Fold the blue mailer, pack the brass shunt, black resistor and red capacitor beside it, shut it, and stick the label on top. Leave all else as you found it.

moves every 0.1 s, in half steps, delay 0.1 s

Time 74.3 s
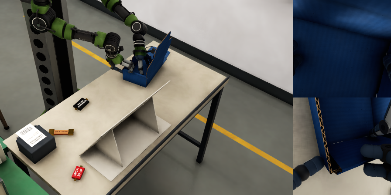C544 R483794597557582504575450457046t500469629i512531631m488533624e383718599 L510799610533593481469492405120t500569646i512431646m488434648e442718693

Rm500491514 Lm500533503
Rm500492514 Lm500532504
Lm500531504
Rm500492513 Lt500502500m500530504
Rm500492512 Lm500530504
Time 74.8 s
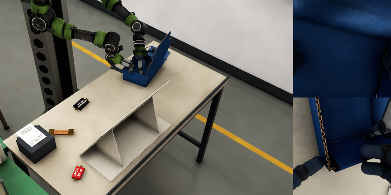C544 R483793597557582504575449458046t500468630i512531631m488531627e383718599 L510799610533593481469492405120t500570646i512431646m488434648e442718693

R500526500502498506500 Lm500529504
R499514498501498502500 Lt500502499
R499512498514502501500 Lm500528504
R500512500528504502500m500494508
R503514500539506503500m500495506 Lm500527504
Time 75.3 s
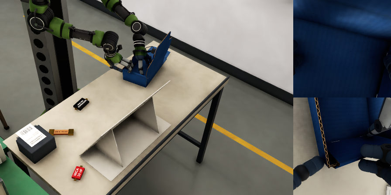C544 R483791597560580507573449454044t500468630i512531631m488528634e380718600 L510799610533593481469492405121t500570645i512431646m488434648e442719693

R501514502544508502500m500496504 Lm500526504
R503526500529508509500m500497503
R503540500507508518500m500498502 Lm500525504
R501550502487502522500m500498502 Lm500524504
R503542503475496517500m500499500
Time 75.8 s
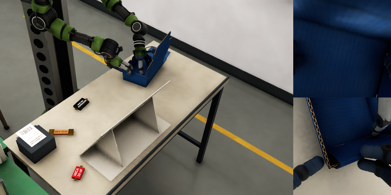C544 R483793597557581514571459443044t500468630i512531628m488528635e384718600 L510799609533593481469492405121t500571645i512431646m488434648e441719693

R501542502472490511500m500500499 Lm500523504
R501540502476488505500i500499505m500500499 Lt500499500m500522504
R504534499485488505500i500498507
R504524499i500496508m500499499 Lm500521504
Ri500495505
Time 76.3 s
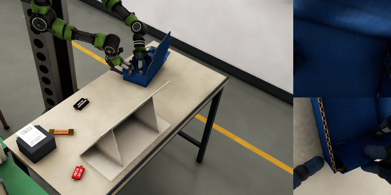C544 R483796596555583503575451455047t500468630i512534631m488531632e384718599 L510799609533593481469491405121t500570645i512431646m488434648e442719693

Ri500494503m500497499 Lm500520504
hold
Ri500495501 Lm500519503
Ri500495500
Ri500495500 L491520502m500518503
R500510503i500494499m500499499 L494506505481500511500m500518504
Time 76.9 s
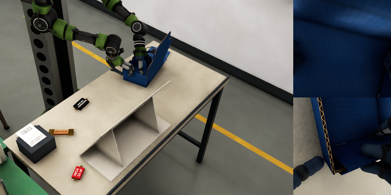C544 R483796596555583503576452456046t500468630i512532633m488530631e384718599 L511799609532593481469491405121t500570645i512431646m488433647e442719693

L499486508471500515500m500517504
L500478503463506516500
Ri500495499 L498478494464512513500m500514503
R497508503501500502500 L497478487467516510500m500507501
L495478485471518509500m500494499
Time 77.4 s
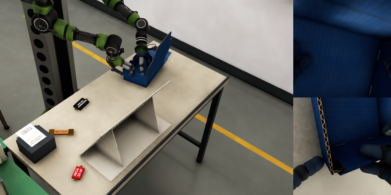C544 R484797596555584504576452456045t500468630i512531631m488529630e384718599 L510796609523590463466472410114t500570645i512431646m488448650e441719695

L495484488480514507500m500486497
Rm500501501 Lm500485496
Ri500496499 Lm500489497
hold
Rm500502502
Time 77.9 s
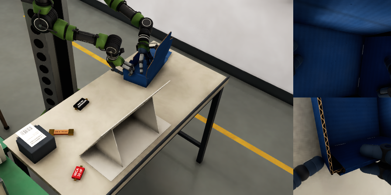C544 R484797596555583504576452456045t500468630i512531631m488529630e384718599 L510793606517586452461461417121t500570645i512431646m488433647e443719695

hold
Ri500495499
hold
Rm500502502
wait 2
Rm500503503 L501508502500504500500
Ri500495498 L503516500500506500500
L503524500502506499500
L500530500503502497500
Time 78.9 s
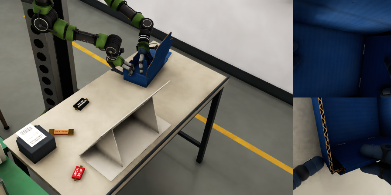C544 R484797596555583504576452456045t500468630i512531631m488530630e384718599 L510794606516586452459461417122t500570645i512431646m488432647e444718693

Rm500504503 L497534497509502495500
L493536492515502493500m500496500
L492538491519502491500m500494500
L492540491519502491500m500493500
Ri500493498 L492540494518502493500t500502500m500492499
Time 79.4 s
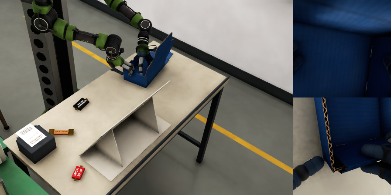C544 R483797597555584504576452456046t500468630i512532631m488531630e385718599 L510797605523591464457476413117t500568646i512431646m488436647e445718692

Ri500493497 L492538497513502494500m500491498
L493534498507502496500t500505499m500489498
Ri500493497 Lt500507498m500489498
Lt500508498m500488498
Lt500509497m500488497
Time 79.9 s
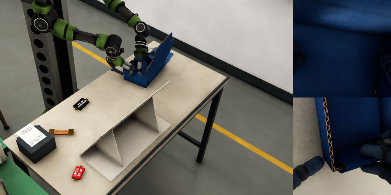C544 R484797597555584504576452456045t500468630i512531631m488530630e385718599 L510799604528593475456490411115t500565647i512431646m488435648e445718690

Lt500510497m500487497
R497506500 Lt500511496m500486496
R498500504507508502500 Lt500512496m500485496
R498494507513516502500 Lt500513495m500484495
R499488508515522503500 Lt500514495m500483495
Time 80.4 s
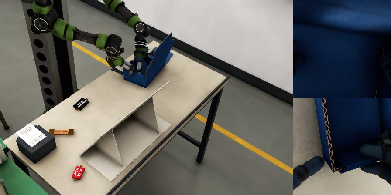C544 R484796597554584504575454451045t500468630i512531631m488531631e385718599 L510799604528593476456490411115t500566647i512431646m488435648e445718690

R501482510517526501500 Lt500514494m500482494
R502474511523528499500 Lt500515494m500482494
R502468511530532498500 Lm500481494
R501466507536534496500i500498496m500504501 Lt500515494m500485494
R500474503536534498500i500501498m500502500 Lm500494497
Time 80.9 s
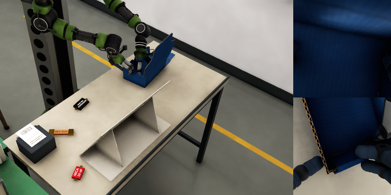C544 R484792599553585506563466430044t500468630i512524628m488533633e383718600 L510800605528593475455490411126t500570645i512431646m488419643e445718690

R500486500534534500500i500504501m500500499 Lm500500499
R502494499533532501500i500505503m500498498 Lm500503501
R502498499524522500500i500505502m500497498 Lm500505502
Lm500508503
Rt500502499 Lm500510504
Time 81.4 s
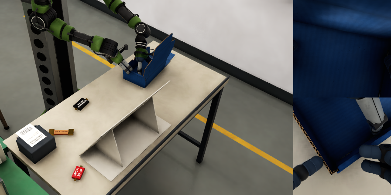C544 R484790599554583513547483413047t500467630i512530630m488531631e382718601 L510800605528593475456490411126t500571645i512431646m488420642e445718690

Rt500503499 Lt500511496m500512505
Lt500510496m500514506
Lm500515506
Lt500508497m500517507
R501502502499502498500t500503500 Lt500507497m500518507
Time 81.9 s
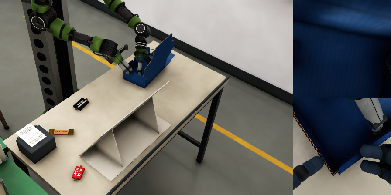C544 R484790599555583513547483413046t500468629i512530630m488531631e382718601 L511800605529593476456491411126t500574644i512431646m488422643e445718690

R497504503499508498500 Lt500506497m500520507
R495506504498508501500 Lt500505498m500521507
R497510503498506501500 Lt500504498m500523507
R500514503 Lt500503499m500524507
R500520500t500499500 L490518501492502507500t500502499m500525507
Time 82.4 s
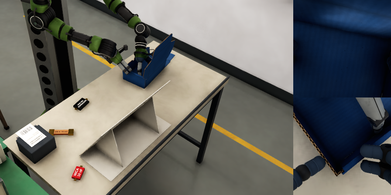C544 R483791600555583510543483411043t500470629i512530630m488531630e381718602 L510800605529593477456491411126t500575644i512431646m488424644e445718690

R500524500i500500501 L489520499494502505500t500501499m500526506
R498532501i500500502 L488520495495500504500t500500499m500527507
R497536500 L488520495495500504500t500499500m500529506
R496540498i500501504 L488520495497500505500t500498501m500530506
R494540500502502511500i500501505m500498502 L490520495497500505500t500498501m500532506
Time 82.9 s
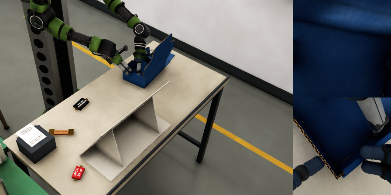C544 R484792599558581508542479412045t500469629i512530627m488533629e381718601 L510800604531593479455495411126t500574644i512431646m488426645e446717689

R494534500499504520500i500501507m500497503 L490520495497498505500t500497501m500532506
R493532501497504527500i500502507 L492522497495498504500t500497501m500530506
R496528501496504530500t500499500i500503508m500493501 L493522498495500504500
R496518501i500506508m500490499 L496522501
R497506503503500510500i500508508m500487498 L497522503492500507500
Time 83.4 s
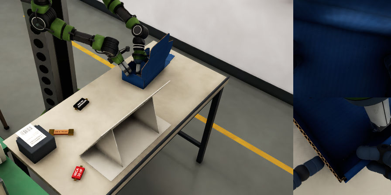C544 R483793599547588502542479411047t500468629i512526628m488539633e383718600 L509801603532593483455499411121t500570645i512431646m488433647e446718688

R497492500512496495500i500509508m500485497
R497480500516494481500i500510507m500484496 L497520505488500508500m500523504
R500478500516494478500i500511505m500482495 L497518505m500522505
Ri500510502m500484494 L497518505487502509500
Ri500506500m500488495 Lm500522505
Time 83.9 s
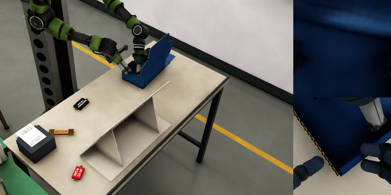C544 R483790599555583510542482411046t500468629i512535636m488527631e380718602 L510801604532593483455499410121t500570645i512431646m488433647e446718688

R503498503i500499497 Lm500522505
Rt500501500i500495495m500496497
Ri500495495m500498498
R493488504m500499499 L493522501497502503500
R477470504i500499499m500502501 L492526499507502496500m500521504
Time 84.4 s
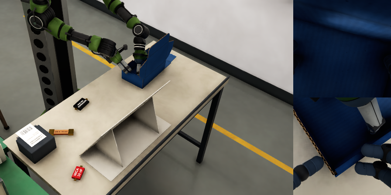C544 R483789599556583510543482411042t500468629i512531630m488523627e380718602 L510801604532593483455499411121t500570645i512431646m488433647e446718688

R470466499500492500500i500499500m500506503 L488526505510492497500
R478478493500478500500m500507503 L486520515504478499500m500520504
R490492488500466500500 L481520527498466501500m500517503
R498500486501460502500 L479520531497460503500t500495502m500514503
R501500489501468502500 L484520527495466504500t500494503m500512502
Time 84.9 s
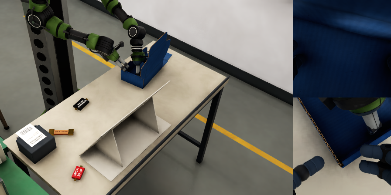C544 R478785598553582520557482420044t500468629i512530630m488530631e380718603 L508801606537593495470506405123t500574644i512431646m488438649e443718690

Rm500501500 L489518520t500493503m500510502
L492510512t500493503m500509502
R500502500 L492498509497496503500t500493503m500507502
L495494507t500493502m500506501
L495494504t500494502m500504501
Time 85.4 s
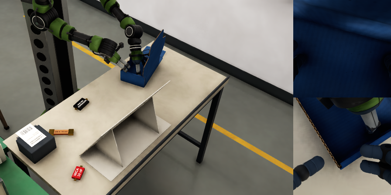C544 R479785597551583524563483424045t500468629i512530630m488530631e383718602 L507801609536593497478505403116t500569646i512431646m488441650e441719692

Lm500499500
Lt500502499m500493498
L498498501t500504498m500490497
Lm500491497
hold
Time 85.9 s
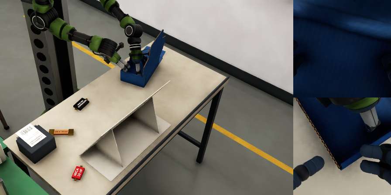C544 R479785597551583524563483424045t500468629i512530630m488530631e383718602 L506800609536593496479504402120t500569646i512431646m488434647e441719692

Lt500501500
R497502503
hold
hold
R498500501
hold
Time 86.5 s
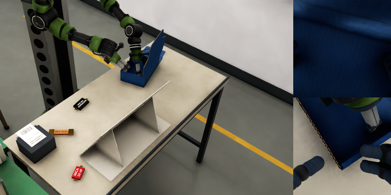C544 R478785597551583524563483424045t500468629i512530630m488530631e383718602 L506800609535593496479504402122t500570646i512431646m488431646e441718692

hold
R497484487500506503500t500495505i500505505m500505505 L497494505t500495500i500506500m500505500
R493468474500514506500t500487515i500514516m500514516 L496484511t500488500i500513500m500512500
R493464464502526509500 L496464522t500488500i500512500m500512500
R494472460503534513500 L495442531t500489500i500512500m500512500
R496482461505538515500t500496504i500502503m500502503 L487424540502506499500t500489500i500512500m500512500
R499488462503540516500t500498502i500501501m500501501 L478420548503514500500t500489500i500512499m500512499
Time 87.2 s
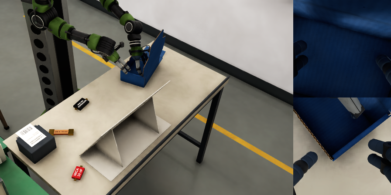C544 R478780590549586517551488415072t500455644i512545646m488545646e383718604 L506793613536593496478504402092t500555646i512447646m488446647e436719698

R500494466503540516500 L469434553506526500500t500489496i500512493m500512494
R501498470503540516500 L465456557508536501500t500489491i500513488m500513488
R501502473504540517500 L462478557511542501500t500487485i500513486m500513486
R502506475504540517500 L465492554513544500500t500488488i500510491m500510490
R503508479505540515500 L468498552513544500500t500495493i500503495m500503495
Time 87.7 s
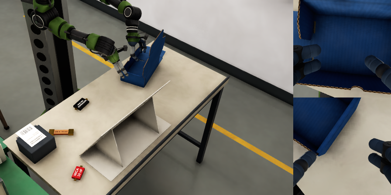C544 R478779583541591506524496403075t500454646i512545647m488545647e384718604 L499782624534594493456509411050t500536634i512468633m488468633e428719707

R507508486505540515500 L471504549513546500500t500497497i500502498m500502498
R510510497503540516500 L474506546511546501500t500502500
R515512508503540516500 L477508546513544500500t500496498i500505499m500505499
R522516526503540516500 L478508545513544500500t500497499i500501500m500501500
R529520543503540516500 L481510545514544501500t500494498i500503500m500503500
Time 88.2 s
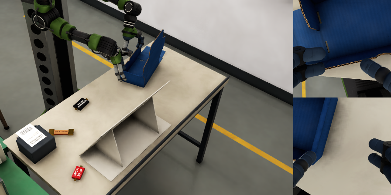C544 R480782581530595498493500400075t500454646i512545647m488545647e385718602 L493783635532594490429517432040t500530629i512473630m488473630e424718710

R538528562503538516500 L481510545514544501500t500500501i500499501m500499501
R540534574503534513500 L483510544513544500500t500501501
R535540565502526509500 L484512543513544500500
R525542550502518506500 L484512543513544500500m500499500
R513544531501512504500 L486514541514544498500
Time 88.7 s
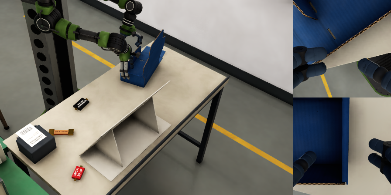C544 R488789594518598493468499405075t500454646i512545647m488545647e389719598 L490786644529595489410523462039t500529630i512473631m488472631e422718710

R509542519501508502500 L486514541514546498500
R505544512501506502500 L486516541514546498500
R502544509 L488518542514544501500
R500540506 L490520540514544501500
R497534503 L493522541513544500500
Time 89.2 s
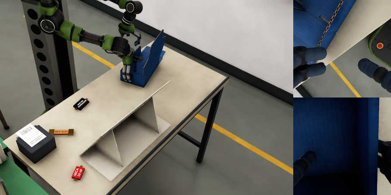C544 R490799598516599493462499407075t500454646i512545647m488545647e393719597 L487790654525596489403525498040t500529630i512473631m488472631e421718710

R493530501 L496526538513544500500
R490528503 L497530537513544500500
R487528503 L502536530511538498500
Rt500499500 L508538522510530499500
L530528504507518499500
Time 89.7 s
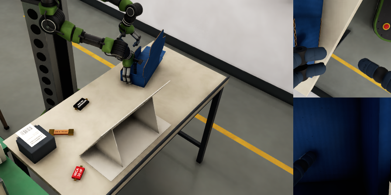C544 R490802598517598494463501407075t500454645i512546647m488547646e394719597 L486796662523597490408525531040t500529630i512473631m488472631e422718709

L548512488
Rt500498501m500498501 L551502477
L543498473i500499500
L527498479
Rt500499502
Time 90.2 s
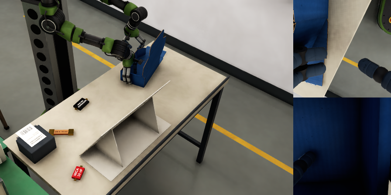C544 R490802598517598494462501407076t500453645i512546647m488547646e393719597 L495799659522597491410524537040t500529630i512473631m488472631e430719704

Rm500497502 L505500496i500498500
hold
hold
L514500480t500496500i500503500m500504500
Rm500497502 L525498462t500495500i500504500m500505500
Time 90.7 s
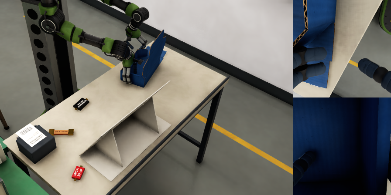C544 R490802598517598494463501407076t500453646i512546647m488546646e393719597 L496799658522597491410524537040t500529630i512473630m488472631e431719703

L527498448t500495500i500505500m500505500
Rm500496502 L518498445t500495500i500504500m500505500
L508498451t500495500i500504501m500505500
L497496460t500495500i500504501m500505500
L491496468t500495500i500504501m500505500
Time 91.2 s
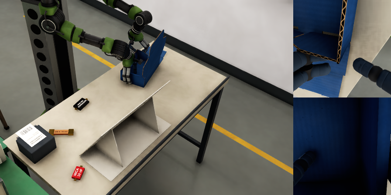C544 R490802598517598494462501407076t500453646i512546647m488546647e393719597 L500798648522597491410524536024t500521630i512481630m488480631e438719698

Rm500496501 L489496472t500495500i500505500m500505500
L488496476t500495500i500500499m500505500
Rt500499500 L489498481t500495500i500499500m500505500
L488498486t500495500m500505500
Rt500500499 L490498488t500500499m500505500
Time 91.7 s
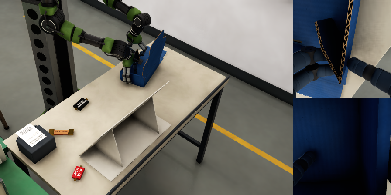C544 R490802598517598494462501407076t500453646i512546647m488546647e393719597 L497798642522597491410524536012t500514630i512482631m488487631e439719697

Rt500501500m500496501 L489498491t500501500m500505500
L489498494i500501499m500505500
Lm500501500
Rm500495501 Lt500495498i500505498m500503498
Lt500491494i500508496m500506495
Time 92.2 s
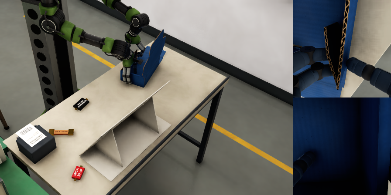C544 R490802598517598493463500407076t500453645i512546647m488546646e394719597 L495797641522597491410524536010t500514630i512482631m488491631e438719697

Rt500500502 Lt500488492i500510495m500509494
Lt500493495i500506497m500507495
Lt500495498i500501501m500507497
Li500501501
Rt500500501m500495502
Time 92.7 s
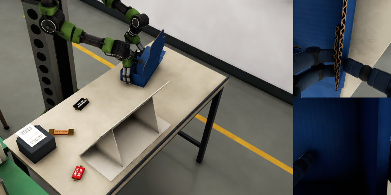C544 R490802598517598494463501407076t500453646i512546647m488546646e393719597 L495798641522597491410524537002t500509627i512488629m488493630e438719697

Lt500493496i500503499m500508495
Lt500492495m500509494
L503498497t500491494i500504498m500510494
Rm500494501
Lt500491495i500505498m500511494
hold
